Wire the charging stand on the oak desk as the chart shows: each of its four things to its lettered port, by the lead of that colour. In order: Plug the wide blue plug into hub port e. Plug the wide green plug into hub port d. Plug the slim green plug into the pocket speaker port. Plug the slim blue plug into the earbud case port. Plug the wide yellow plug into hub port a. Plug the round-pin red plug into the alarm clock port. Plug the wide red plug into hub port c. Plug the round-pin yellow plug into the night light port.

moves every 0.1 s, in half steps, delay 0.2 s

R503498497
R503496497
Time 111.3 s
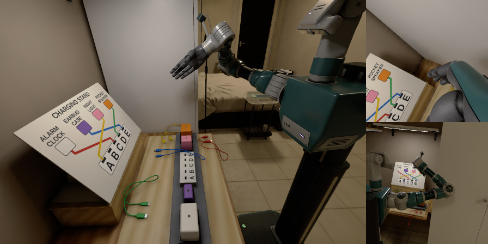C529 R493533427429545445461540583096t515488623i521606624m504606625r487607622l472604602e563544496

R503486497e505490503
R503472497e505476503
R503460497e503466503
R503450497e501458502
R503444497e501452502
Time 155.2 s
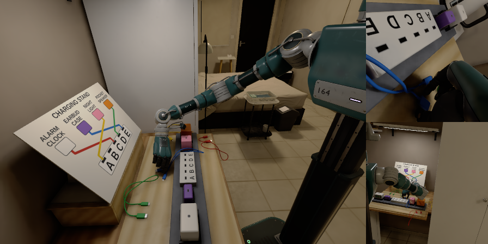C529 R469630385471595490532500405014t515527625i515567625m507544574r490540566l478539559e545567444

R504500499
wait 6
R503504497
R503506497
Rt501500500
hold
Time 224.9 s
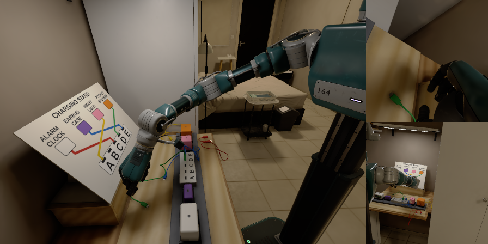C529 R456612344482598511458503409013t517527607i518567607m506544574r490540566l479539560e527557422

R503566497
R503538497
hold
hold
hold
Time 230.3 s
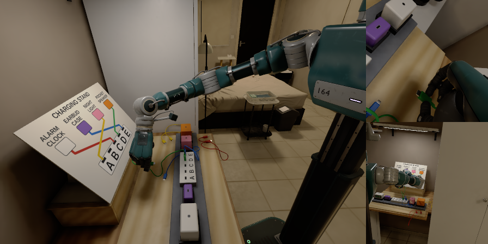C529 R462607370490598514509515402002t518534606i518558608m506545563r490543556l478542551e527550433

R515506620499444487500
R505500629488454492500
R496508623474476501500
R491530599465504515500
R497560564469518516500t501508496i502491495
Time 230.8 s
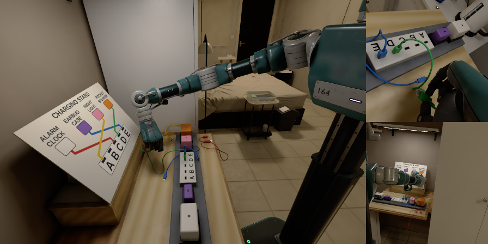C529 R465608399494599508555510417002t518534606i518558608m506545563r490543556l478542551e528547438

R511580530484514512500t501507497i502492496
R520584504494506505500t501508496i502491495
R523576496t500505498i500494497
R517556498t500504498i500495497
R511536501
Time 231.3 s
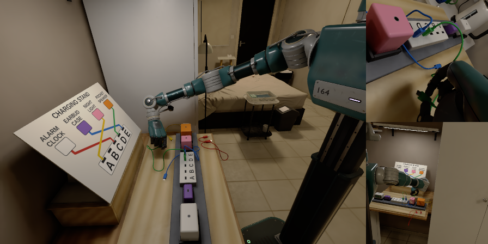C529 R465625410485598491548499412002t518534606i519557608m506545563r490543556l478542551e535555442

R506522500
R504514499
R503508497
hold
hold
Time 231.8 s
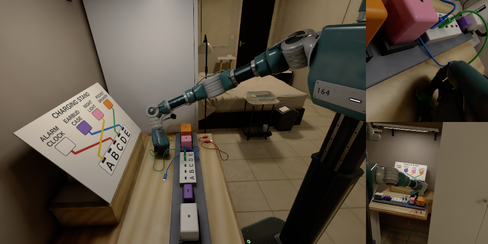C529 R467634410485598491548500412003t518534607i518557608m506545563r490543556l478542551e535557439

hold
hold
hold
R504496499
hold
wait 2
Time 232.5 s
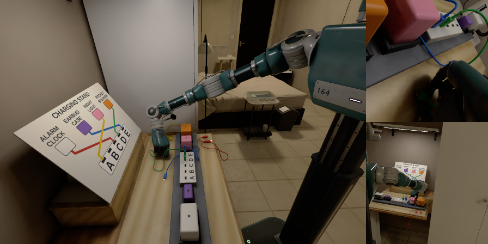C529 R467634410485598491548500412003t518534607i518557608m506545563r490543556l478542551e535557439

R504496499t500502499i500498498
R503494497t500499500i500499500
Ri500501500
R503494497t500498500i500502500
R504488499t500498500i500503500
R504480499t500497500i500503500
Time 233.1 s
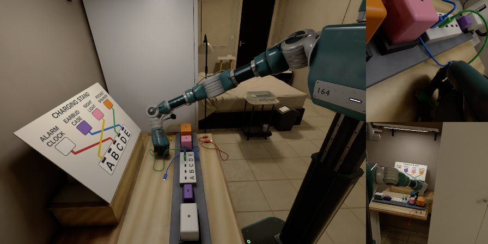C529 R466633410485598491548500412005t518532607i518559608m506545563r490543556l478542551e535557439

R504472499t500495500i499507500m500499504r500498504l500499503
R504468499t500497500m500498507r500499503
R504476499m500499509r500498507l501498506
Rr500500504
Rm500501504r500500504l500500503
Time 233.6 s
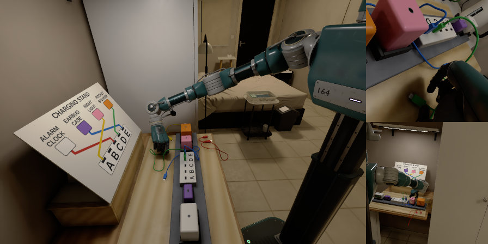C529 R467627410484598492547500412012t518527607i517566608m506543570r490541560l478540554e536555443

Rr500500502l500500502
Rm500500502r500500502l500500502
hold
Rr500499501
R503494497r500499501
R503472495495504504500
R504450489489510512500
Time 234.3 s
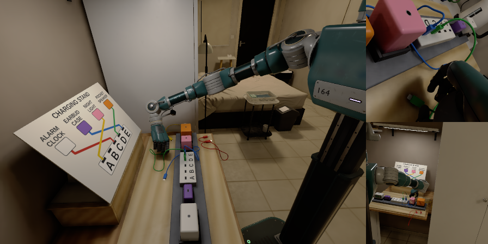C529 R467627410485598491548500412013t518527607i517567608m506543574r490541565l478539559e536555443

R504442480476522524500
R507448472462532533500
R506452468455542537500
R505454469454548535500
R503456470456554531500
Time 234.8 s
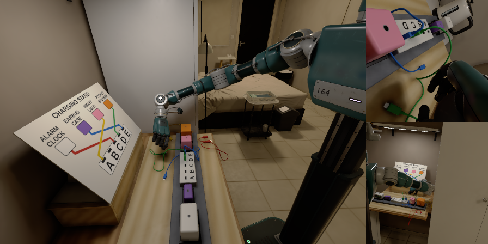C529 R466615404461589476530487405013t518527607i517567608m506543574r490540566l478539559e550553460

R504460475459556529500
R504460480460562524500
R502460487460566522500
R502464493462570515500
R500468497464572510500
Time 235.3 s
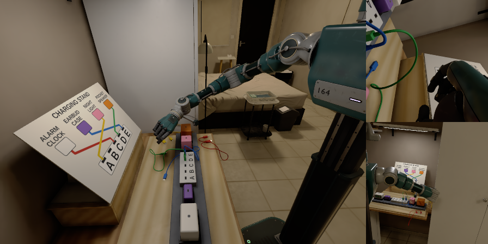C529 R465603398429566475489455411013t518527607i517567608m506543574r490540566l478539559e570559469

R500472503467574505500
R500478506470574502500
R499484511472574498500e536582429
R498492513473574494500
R498500515477574489500
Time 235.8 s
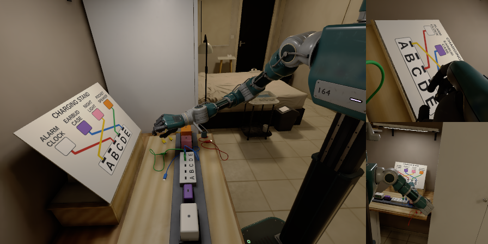C529 R465596400421561505445433449013t518527607i517567608m506543574r490540566l478539559e584579458

R497508518477574483500
R496516520479574479500
R497524521478574474500e461546374
R499532517479574470500e447530376
R499538517481572466500
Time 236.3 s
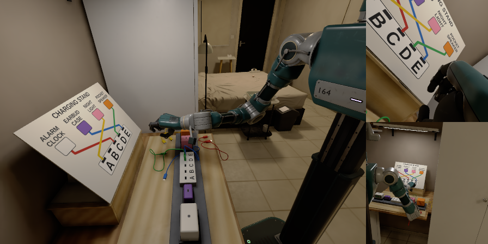C529 R464599406445576535421439507013t518527607i517567608m506543574r490540566l478539559e581595431

R502546514480570462500
R502550511479566458500e415480418
R505552506479562455500e409468436
R505554506480558456500e413460441
R507554499480550459500
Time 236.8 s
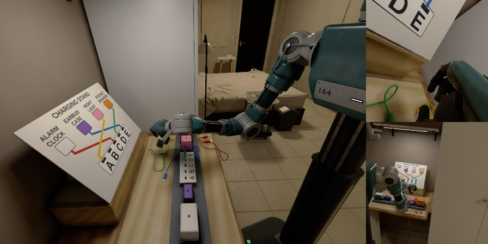C529 R466611411496593537427472563013t518527607i517567608m506543574r490540566l478539559e562594407

R507550496484540464500
R509552495488526474500
R507552496492514485500
R506534498
hold
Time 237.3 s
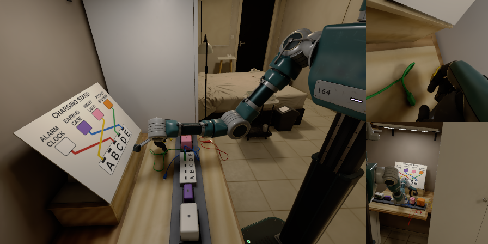C529 R468626410531593520447500585013t518527607i517567608m506543574r490540566l478539559e550586397

hold
hold
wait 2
R501498502
R500498500
hold
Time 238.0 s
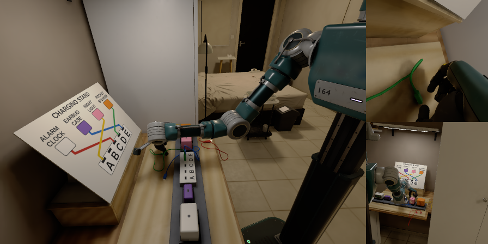C529 R468627410531593520447500585013t518527607i517567608m506543574r490540566l478539559e549586397

hold
hold
R501504502490506495500i500499500
R500508503482512489500t500503499i501497499m500500499r500500499
R497510505477514486500t500501500i500499500m500501500r500500501
R498512504478512487500
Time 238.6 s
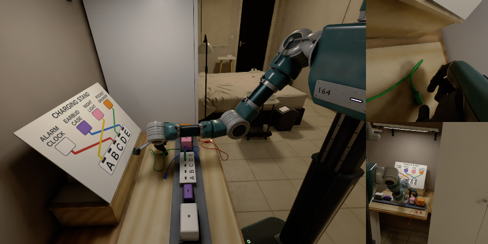C529 R468628411534593515449504586012t518528607i517566608m506543574r490540566l478539559e547584396

R501514502485508492500r500500501
R504516499
R504514499m500499500
R504510499
R502504499
